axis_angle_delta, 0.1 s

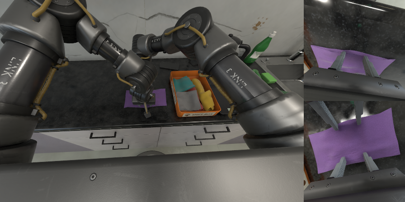R 540 13 19, -29 1 -96, 4 100 0, 53. L 437 18 19, 29 -1 -96, 5 100 0, 53. Base. Head -3 56. Camera 121 -4 522, 56 -3 -83, -5 -100 0

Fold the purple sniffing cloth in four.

right position: -0.1 0.0 -0.3
left position: 0.1 0.0 -0.3
base: 0.0 0.0 0.0
